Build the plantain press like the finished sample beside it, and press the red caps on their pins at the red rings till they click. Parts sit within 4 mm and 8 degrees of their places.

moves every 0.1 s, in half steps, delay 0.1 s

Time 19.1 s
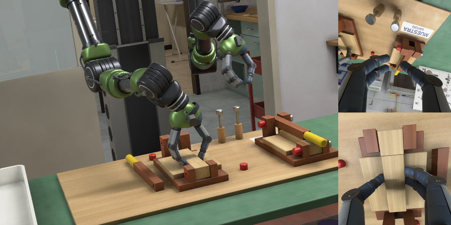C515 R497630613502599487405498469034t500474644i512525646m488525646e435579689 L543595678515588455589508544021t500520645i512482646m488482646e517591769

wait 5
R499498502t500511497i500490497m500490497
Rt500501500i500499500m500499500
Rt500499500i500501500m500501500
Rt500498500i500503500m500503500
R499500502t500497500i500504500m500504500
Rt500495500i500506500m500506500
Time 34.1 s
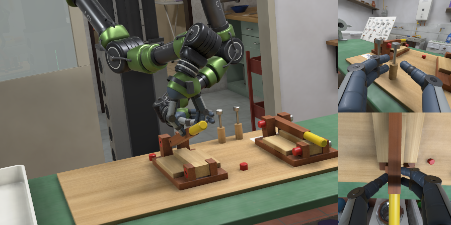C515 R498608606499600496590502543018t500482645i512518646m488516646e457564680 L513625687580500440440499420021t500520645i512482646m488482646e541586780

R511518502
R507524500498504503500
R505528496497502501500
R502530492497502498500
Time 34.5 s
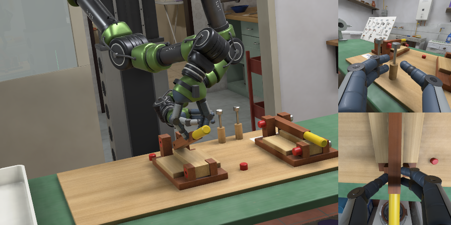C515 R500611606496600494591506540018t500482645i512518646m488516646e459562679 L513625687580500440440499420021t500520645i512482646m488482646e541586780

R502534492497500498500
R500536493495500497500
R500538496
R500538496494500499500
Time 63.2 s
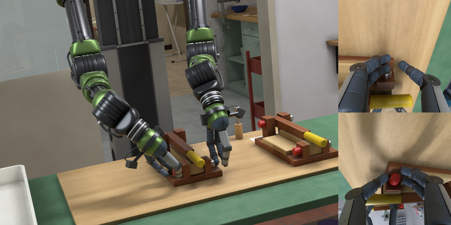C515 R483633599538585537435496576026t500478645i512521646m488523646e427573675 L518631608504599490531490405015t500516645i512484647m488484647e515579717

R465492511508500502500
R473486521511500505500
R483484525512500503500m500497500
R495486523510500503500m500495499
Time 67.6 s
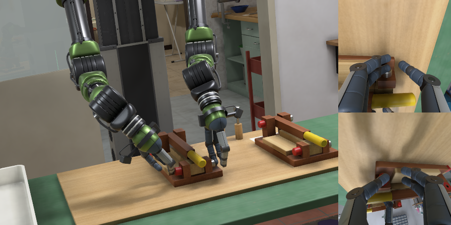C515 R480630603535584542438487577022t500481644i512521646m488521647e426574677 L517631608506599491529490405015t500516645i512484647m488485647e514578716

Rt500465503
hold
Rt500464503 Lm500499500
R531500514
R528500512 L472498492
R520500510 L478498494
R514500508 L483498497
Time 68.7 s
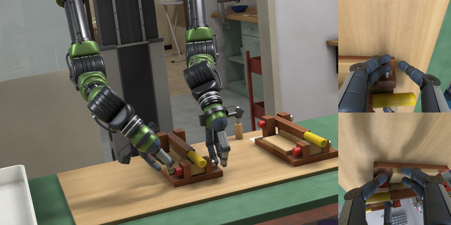C515 R479630604535583543437487576031t500472646i512521646m488521647e426574676 L517631608504599490529489405014t500516645i512484647m488486647e514579716

R489496495t500478501
R490494497t500486500
Rt500515500 Lm500497500
Rt500526498 Lm500498500
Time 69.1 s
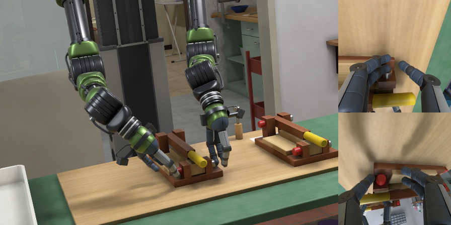C515 R477630603536582544436488576054t500450648i512521646m488521647e425574676 L518631608503599490530489405015t500516645i512484647m488484647e514579717

Rt500524498
Rt500514498
Rt500506499
hold
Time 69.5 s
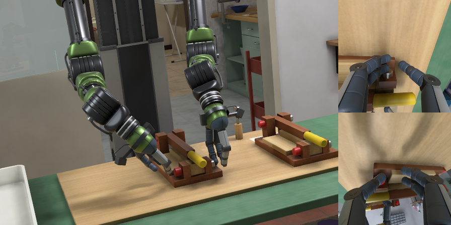C515 R477630603536582544436488576028t500476646i512521646m488521647e425574676 L517631608503599490531489405016t500516645i512484647m488483647e514579717

R496496502 L505498503m500501500
R490492501 L509496505
R480478497495496501500 L515484509499502495500
R473460498489490503500 L518466516500502488500m500501500
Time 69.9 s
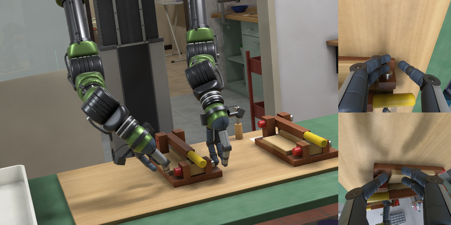C515 R475629602536583544436488576027t500477646i512521646m488521647e424574676 L518631608504599490530489405015t500516645i512484647m488484647e515579717

R471442508480484506500 L519456535500506477500
R475430525471476508500t500498500i500502500m500502500 L513454555503508464500t500503500i500498500m500498500
R482424541463472510500i500503500m500503500 L507464577503510457500i500497500
R489422552460468511500 L502470588503512453500
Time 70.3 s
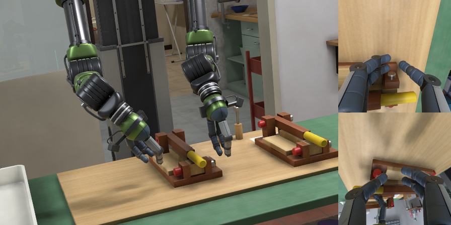C515 R471619604528589535428495570029t500476646i512522646m488522647e423577681 L521624615519598490525486404018t500518645i512483647m488483647e513582723

R492426559460468511500 L499478593502512450500
R496430561460468511500 L498482595502512450500
R498438562460468511500 L498486595504512451500
R496444561460468511500 L498490595504512451500
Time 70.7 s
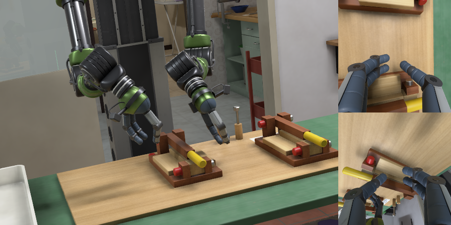C515 R470609613518597518417505556031t500475646i512524646m488524647e423583691 L521621629543590489514482403021t500519645i512481647m488482647e511587736

R496452563460468511500 L498492595504512451500
R495460562460468511500 L497494597502512450500
R496468563460468511500 L497494597502512450500
R496476563460468511500 L498496595502512450500
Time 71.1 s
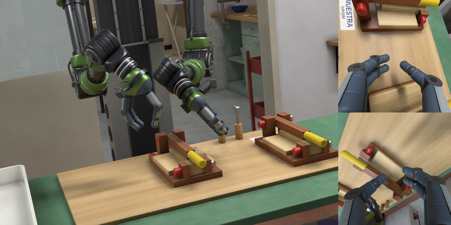C515 R469602621511599499409510539031t500475646i512524646m488524647e421587702 L521620644564575487502481402021t500519645i512481647m488482647e512590750

R495482562462468512500 L498498595504512451500
R495488562460466511500 L500500596504512451500
R495492562460468511500 L500502596504512451500
R494498564460468511500 L500504596502512450500
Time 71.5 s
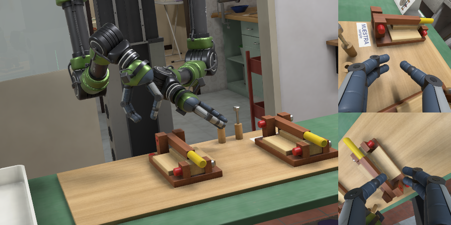C515 R468600630507598479403511520031t500475646i512524646m488524647e418590715 L521619658581556483491484402021t500519645i512481647m488482647e517591762

R494500564460468511500 L500506596502512450500
R494504564460468511500 L500508596502510450500
R495510562460468511500 L500508596502510450500
R493514561460468511500 L501512594502512450500
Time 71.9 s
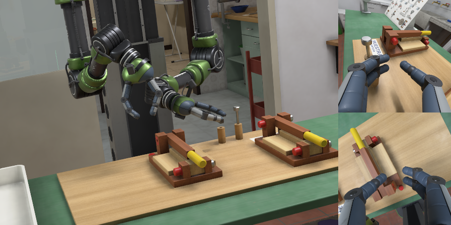C515 R467600640506591460400507501031t500475646i512524646m488524647e411591730 L522620673592533478481489402021t500519645i512481647m488482647e523590772

R493522561460468511500 L503516591504512451500
R493528561460468511500 L509518585503512453500
R493536561459468510500 L516520562502510459500
R492546563459468510500 L522522537501508468500
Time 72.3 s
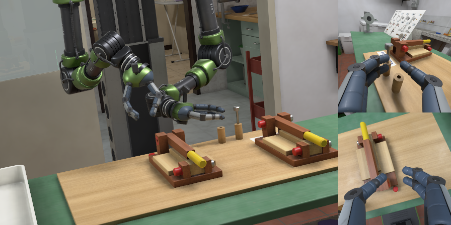C515 R467604648509581442401499483031t500475646i512524646m488524647e401589746 L523622686596509472472497404021t500519645i512481647m488482647e531589777

R491554560459468510500 L521518515501504479500
R491564560460468511500
R492572559460466511500
R492578559460466511500
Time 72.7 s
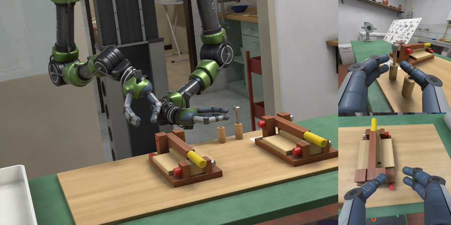C515 R466613657516568428406488467031t500475646i512524646m488524647e388582760 L525624688596501470470500404021t500519645i512481647m488482647e531589778

R493580554460468508500
R492582547460468508500
R496574530464474509500
R498562511471478508500
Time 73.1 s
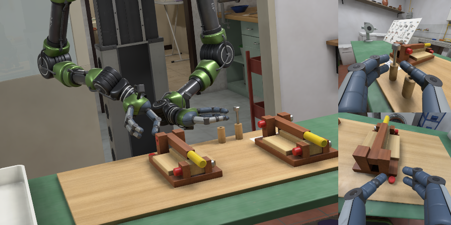C515 R465625665527552419414476456031t500475646i512524646m488524647e380577766 L525624688596500471471500404021t500519645i512481647m488482647e531589778

R500540500
R502522497
hold
hold
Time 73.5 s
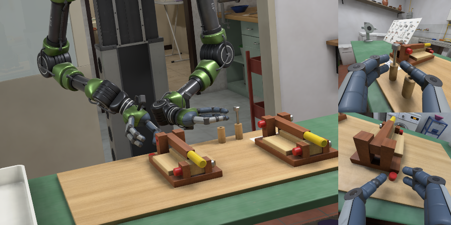C515 R465630664530547417417470453031t500475646i512524646m488524647e380577766 L525624688596501471471500404021t500519645i512481647m488482647e531589778

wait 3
R500500500 L500500500
R501500498
hold
L500500500
hold
hold
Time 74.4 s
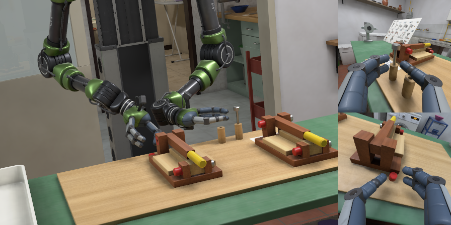C515 R465630664530547417417470453031t500475646i512524646m488524647e381577766 L525624688596501471471500404021t500519645i512481647m488482647e531589778

R503508495 L509502496
R505516489 L519502493501500498500
R507526481 L532502489
R510532476499498502500 L541502487
R510532476 L541500487
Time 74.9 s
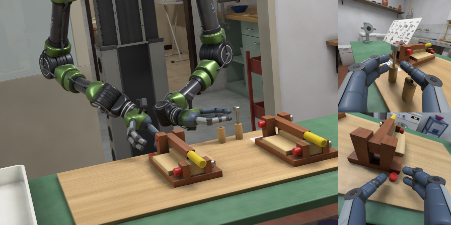C515 R466634662530547417417470453031t500475646i512524646m488524647e383579765 L529624686596500471471500404021t500519645i512481647m488482647e531588780

R509528477 L537500490
R506522483500500500500 L527500493
R503516488 L519500495
hold
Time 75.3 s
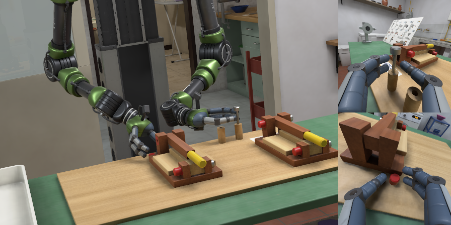C515 R468638658531547417418469452031t500475646i512524646m488524647e387581762 L534625685596500471471500404021t500519645i512481647m488482647e530588782

hold
hold
hold
Rt500509500i500492500m500491500 Lt500495500i500506500m500506500
Rt500502499i500499500m500498499 L500500500
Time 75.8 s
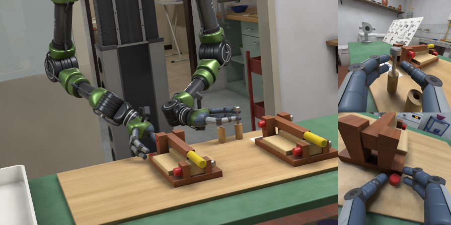C515 R468638658531547417417470452028t500477646i512522646m488522647e387581762 L535625685596500471471500404019t500518645i512482647m488483647e530588783

R500500500t500507498i500496499m500495499 L500500500500498500500i500506500m500506500
Rt500511496i500492498m500492497 Lt500495500i500506499m500506499
Rt500502500i500497500m500497500 Li500506499m500506499
Rt500497502i500497501m500502501 Lt500495500i500505500m500506500
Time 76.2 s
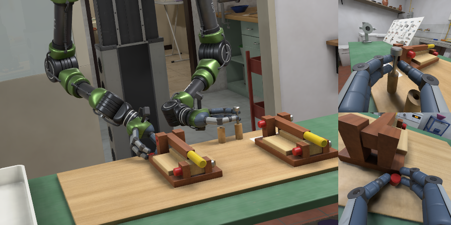C515 R468638658531547417418470452015t500485644i512516645m488518646e387581762 L535625684596500471471500404006t500512645i512489647m488490647e530588782

Ri500498501 Lt500499500i500501500m500501500
Ri500496500 Lt500495498i500503498m500504498
Rt500504499i500499500m500497500 Lt500491495i500507496m500508496
Rt500509497i500496498m500493498 Lt500488494i500510496m500510495
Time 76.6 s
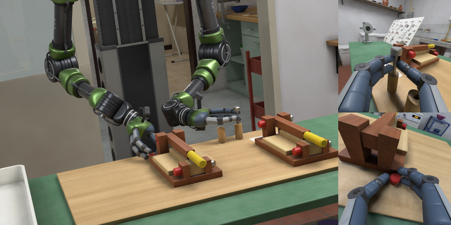C515 R468638658531547417418470452018t500482646i512514646m488519647e387581762 L535625684596500471471500404003t500511645i512490646m488490647e530588782

Rt500505500i500498501m500495500 Li500509496
Rt500501500i500499500m500498499 Li500510496m500510495
Rt500505498i500497499m500493498
Rt500510495i500493497m500489496
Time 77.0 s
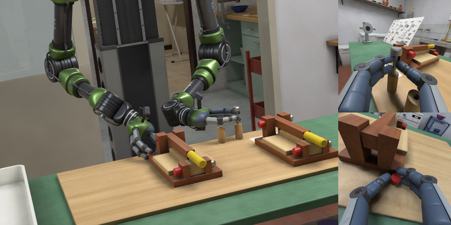C515 R468638658531547417418470452013t500485645i512511646m488518647e387581762 L535625684596500471471500404002t500510644i512491646m488491646e530588782

R500488500503502499500t500511495i500493497 L500492500
R500466500508506495500t500510496i500494498m500488496 L500478500
R498438499515512490500m500487495 L499458502
R496412495525518485500t500508497m500486495 L499440502
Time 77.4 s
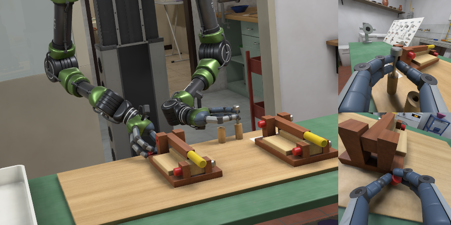C515 R468634658529549418416473453007t500488644i512504643m488519647e387581763 L535622684596500471471500404002t500510644i512491646m488491646e530588783

R494396491532522482500 L499428502498500503500
R491390488536526480500 L498422499495500509500
R490394485537528478500 L494434494493498519500
R489402484537528478500 L487456487493494531500
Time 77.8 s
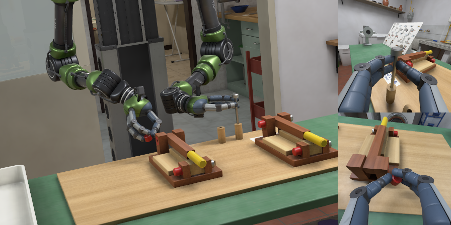C515 R466619656525561424408490461006t500488644i512503643m488519647e389581764 L535611684596504471472498404002t500510644i512491646m488491646e532587786

R489412484537528478500 L481482481496492542500
R489422484540528477500 L477498477495492546500
R489434484540528477500 L477506477496492549500
R489446484540528477500 L477510477493492550500
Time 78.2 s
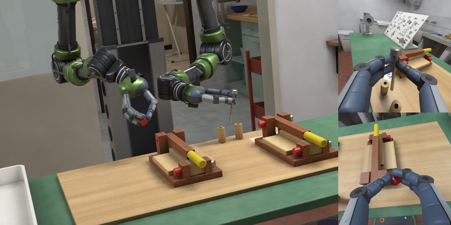C515 R465606654522573435403508475006t500488644i512503643m488519647e395584760 L532610681594525475477489403002t500510644i512491646m488491646e530588783

R488458486539528479500 L479510478493490550500
R488468486537528478500 L480510479493490550500
R489476484537528478500 L482510480493490550500
R489484484537528478500 L480510479493492550500
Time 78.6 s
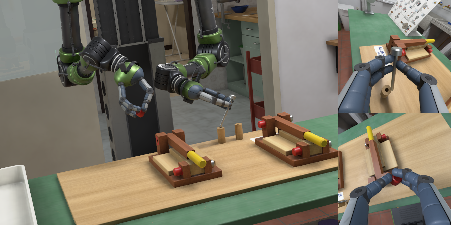C515 R463601652523582448403523493006t500488644i512503643m488519647e401587755 L528612678585548479487481403002t500510644i512491646m488491646e527589781

R489490484539528479500t500507498m500485494 L480510479493492550500
R487496483539528479500 L482510480493492550500
R486504484539528479500 L482510480493490550500
R486510484539528479500 L482510480490490550500
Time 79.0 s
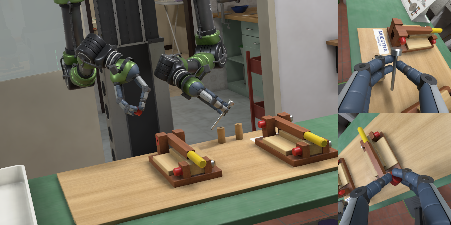C515 R461600649526589462407533514007t500487644i512503643m488518647e405589749 L525615674570569480497475403002t500510644i512491646m488491646e525589779

R486520484539528479500 L482510480490490550500
R488530486537528478500 L484510481491492549500
R488540486537528478500 L484512481493492550500
R488550486538528476500 L484512481493492550500
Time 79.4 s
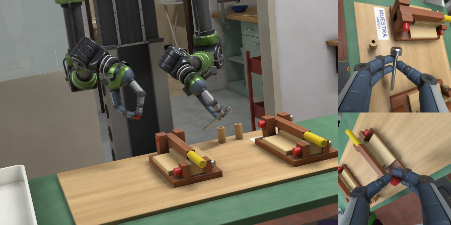C515 R459604647532592477415539535007t500487644i512503643m488518647e408589745 L522617671550584480509471405002t500510644i512491646m488491646e523590778

R486560484539528479500 L483512482493492550500
R488570486539528479500 L481512481493492550500
R492576486537528478500 L478514479491490549500
R499580490537528478500 L470520477491490549500
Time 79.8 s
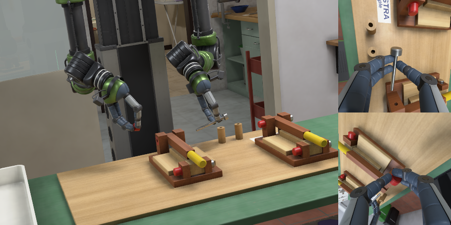C515 R458614645541591490426539555007t500487644i512503643m488518647e410590743 L519620667527594478522472406002t500510644i512491646m488491646e521590778

R508574498533524480500 L466524479493492542500
R517560503525518485500 L464524483496494530500
R519540507515512490500 L470518488497498517500
hold
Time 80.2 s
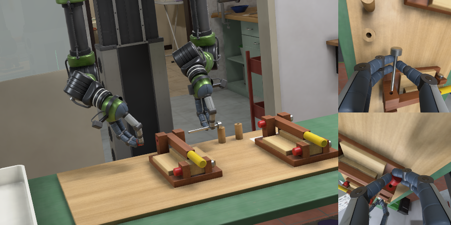C515 R460625644548587500437535569007t500487644i512503643m488518647e410590742 L513624664510597476530474408002t500510644i512491646m488491646e520590776

hold
L496500502499500502500
hold
hold
hold
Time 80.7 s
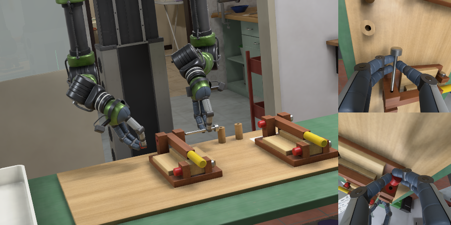C515 R461626645549587500438535570007t500487644i512503643m488518647e410590742 L512624664508597476531474408002t500510644i512491646m488491646e520590776

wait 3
R498498503
hold
hold
R502498504503500499500
R506496506 L496500502500498500500
R509494508503498499500 L493500503
R511496509 L490500501
